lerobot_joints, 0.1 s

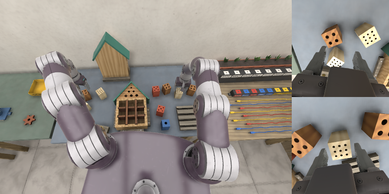R joints 0 80 -2 67 1 35 -1, 566 -185 914, 0 1 -100, 2 -100 -1, 65. L joints 37 60 20 59 0 40 -38, 462 492 977, 0 0 -100, -1 -100 0, 65. Torso joints 892. Base. Camera 10 9 1751, 49 5 -87, 11 -99 0
{"right_j1.pos": -0.2, "right_j2.pos": 80.1, "right_j3.pos": -1.6, "right_j4.pos": 66.5, "right_j5.pos": 0.7, "right_j6.pos": 34.6, "right_j7.pos": -1.5, "right_grip.pos": 69, "left_j1.pos": 37.2, "left_j2.pos": 60.3, "left_j3.pos": 20.1, "left_j4.pos": 59.3, "left_j5.pos": 0.1, "left_j6.pos": 40.3, "left_j7.pos": -37.6, "left_grip.pos": 69, "t1.pos": 892.5, "forward.pos": 0.0, "left.pos": 0.0, "turn_left.pos": 0.0}

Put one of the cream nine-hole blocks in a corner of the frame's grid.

{"right_j1.pos": -0.4, "right_j2.pos": 82.2, "right_j3.pos": -1.5, "right_j4.pos": 64.8, "right_j5.pos": -0.3, "right_j6.pos": 34.2, "right_j7.pos": 0.0, "right_grip.pos": 69, "left_j1.pos": 37.2, "left_j2.pos": 60.3, "left_j3.pos": 20.1, "left_j4.pos": 59.3, "left_j5.pos": 0.1, "left_j6.pos": 40.3, "left_j7.pos": -37.6, "left_grip.pos": 69, "t1.pos": 892.5, "forward.pos": 0.0, "left.pos": 0.0, "turn_left.pos": 0.0}
